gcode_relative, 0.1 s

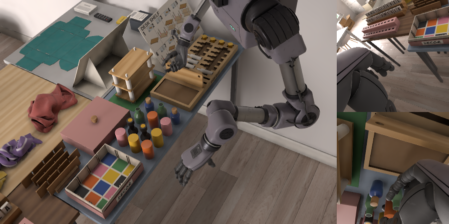R 204 -377 183, 93 33 -17, -23 15 -96, 17, tips 15 21 124, 22 64 125, 5 43 74, -11 41 65, -27 38 59. L 333 301 322, -6 7 -100, -99 13 7, 96, tips 15 12 123, 26 -105 124, 5 -106 125, -16 -106 122, -40 -102 103. Base. Camera 564 931 1377, -17 -65 -75, -93 35 -9

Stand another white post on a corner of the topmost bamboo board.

T1 G91 G1 X-6.6 Y3.9 Z2.0 A-0.1 B4.6 C5.0 S16.0
T1 M100 (thumb) 0.2 1.4 0.4
T1 M100 (index) -0.3 0.9 0.3
